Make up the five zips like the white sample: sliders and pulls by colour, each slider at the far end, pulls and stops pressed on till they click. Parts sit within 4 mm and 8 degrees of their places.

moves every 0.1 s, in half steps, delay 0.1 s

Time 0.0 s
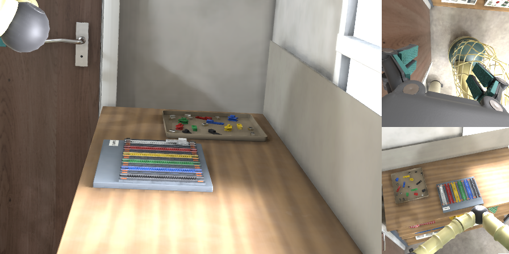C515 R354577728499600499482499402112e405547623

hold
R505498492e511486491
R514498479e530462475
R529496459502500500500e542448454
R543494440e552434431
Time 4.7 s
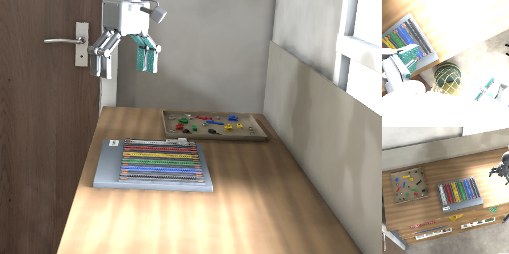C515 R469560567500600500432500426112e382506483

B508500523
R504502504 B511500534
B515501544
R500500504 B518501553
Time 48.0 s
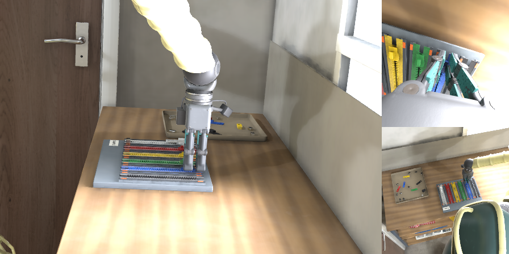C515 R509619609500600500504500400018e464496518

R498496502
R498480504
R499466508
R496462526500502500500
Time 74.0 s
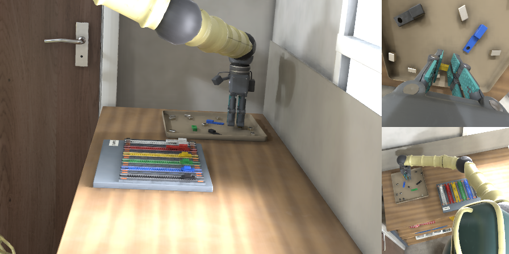C515 R544619731500600500502500600021e494536624

R477446448500484500500e516472426
R467458415500464500500e511478395
R454474389498444502500
R447488376498432502500
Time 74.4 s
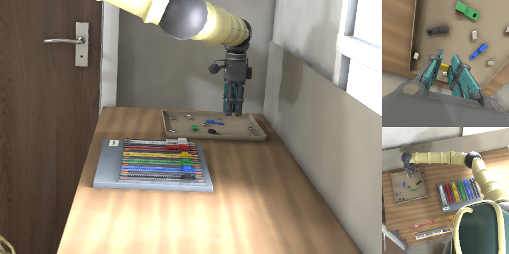C515 R537610714501600500477500597021e496531603

R447494374498428502500
R447498374498428502500e483474371
R445500376498428504500e475476376
R445502374498428504500
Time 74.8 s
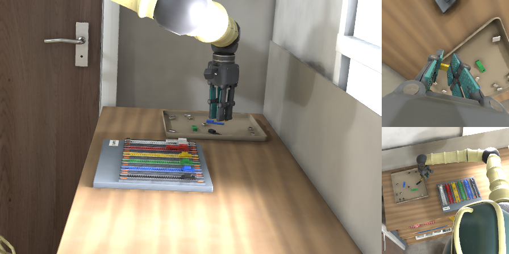C515 R526609688501600500431501572021e493525575

R447502372498428502500
R447502372498428502500
R445502374498428502500e454458387
R445502376498432502500e448458390
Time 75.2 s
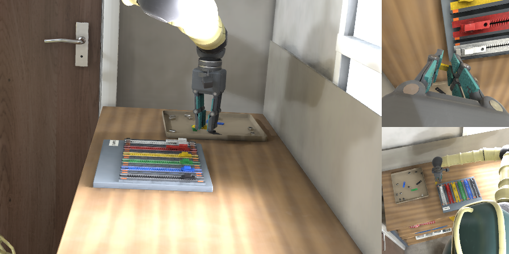C515 R515609661501600500404501527021e485515550

R447506378498440500500e447456400
R455510395500462502500
R465514415500484502500
R477516444
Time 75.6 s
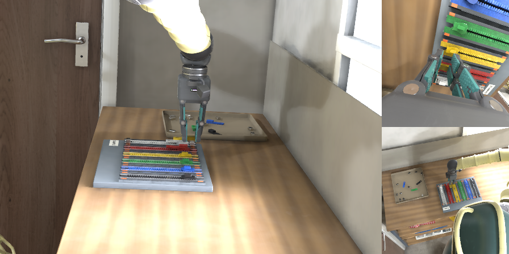C515 R504611636500600501400500497021e475506532

R485518469498498500500
R493512489
hold
R498500500
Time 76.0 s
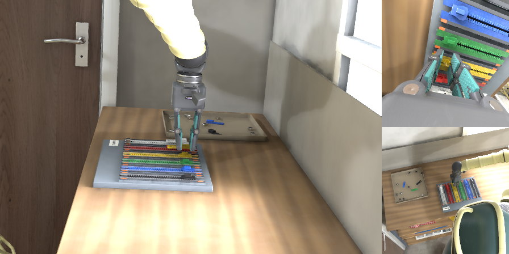C515 R503613634500600500400500496021e473505529

hold
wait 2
R500506500
R500512500
R500514502
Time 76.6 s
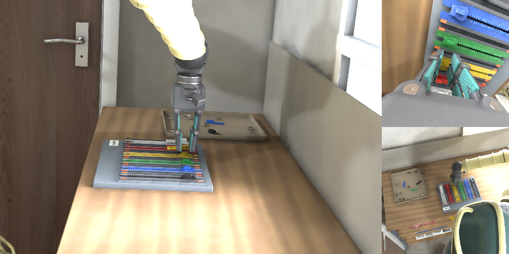C515 R503615634500600500400500496021e473506530

R500514502
R500512500
R498510500
R498508502
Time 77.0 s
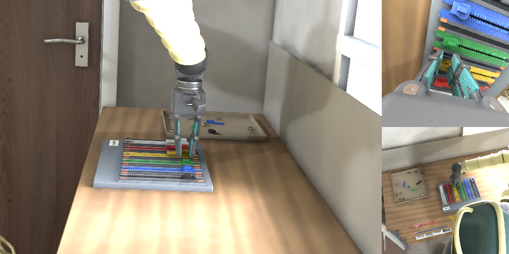C515 R503618634500600500400500496021e474507530

R500508502
R500508500
hold
R500506500
R500504500
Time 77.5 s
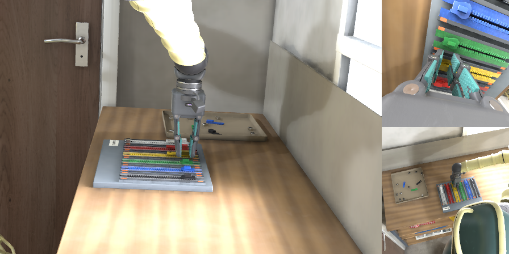C515 R503618634500600500400500496021e474507530

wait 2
R498502500
R498500502
hold
R500500502500500500514
R500500500500500500507
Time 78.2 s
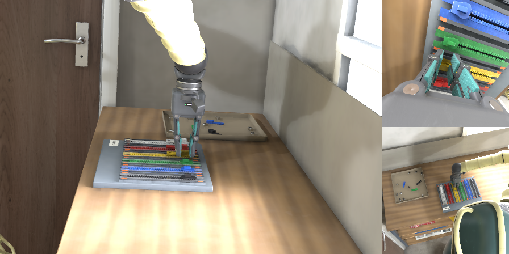C515 R503618634500600500400500496030e474507530

hold
hold
R498496502
R499482506
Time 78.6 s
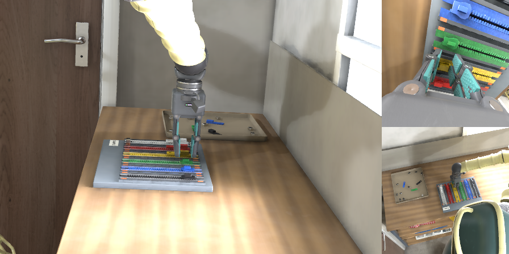C515 R503617634500600500400500496028e474507530

R501466514
R504462542e511510517
R506468574
R511480605500498500500
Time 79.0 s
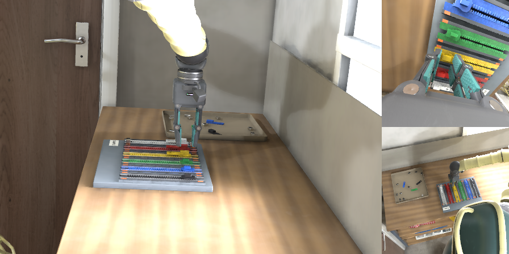C515 R504610645500600500400500496028e477508535

R515488627
R514494637500498500500
R512496639500496500500e550548616
R512498639e545546623
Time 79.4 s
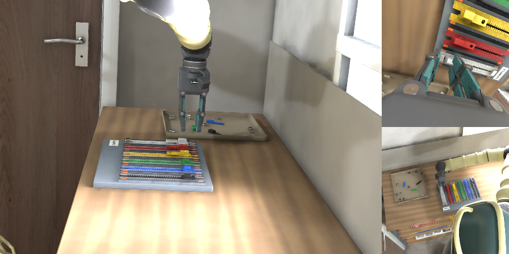C515 R507609671500600500400500494028e488518557

R514500639500498498500e539542625
R514504639500496498500e533534626
R512510636e525532624
R512518617e515528609
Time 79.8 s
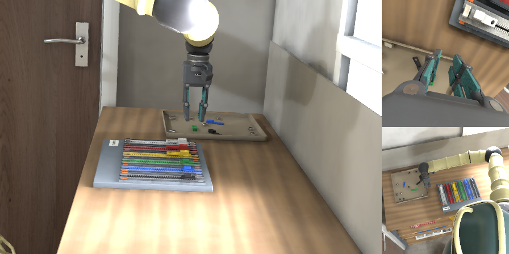C515 R510610700500600499400500492028e495526585

R510528591e506528588
R505534554
R502532526
R501520506
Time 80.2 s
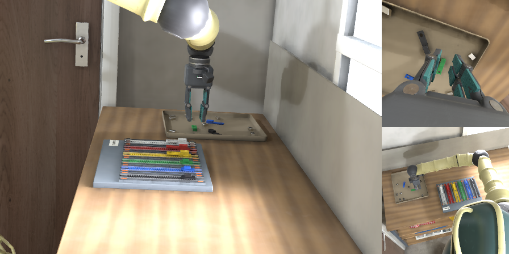C515 R512617714500600499400500492028e496531599

R500506500
hold
hold
hold
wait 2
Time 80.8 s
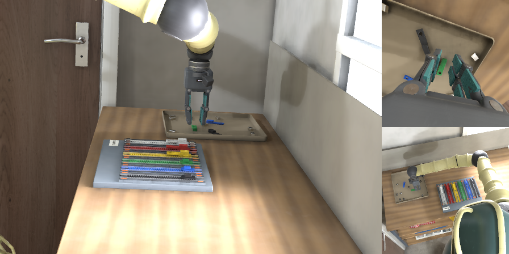C515 R512618714500600500400500492028e496531599

R500500498
hold
hold
hold
R498508502500504500500
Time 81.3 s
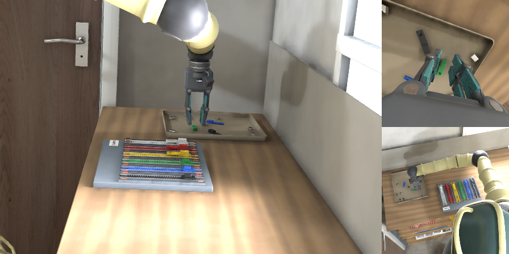C515 R512618714500600500400500492028e496531599

R498520500500510500500
R500524500
R500520500
R500516500
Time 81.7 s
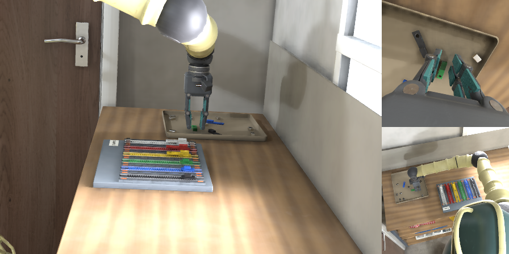C515 R512623714500600500400500496028e495533600

R498510500
R498504500
R498502500
R500502500500500500472
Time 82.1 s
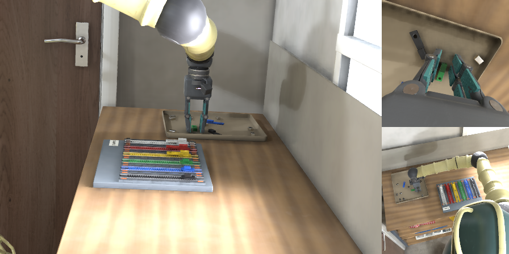C515 R512624714500600500400500496028e495533600

R500500500
hold
hold
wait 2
R500478500
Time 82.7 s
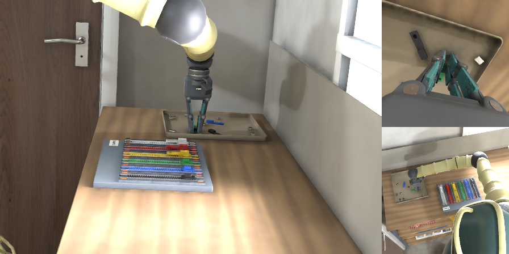C515 R512624714500600500400500496012e495533600

R500458496e503490484
R498444474500492500500
R495446446500480500500
R497454414500458500500
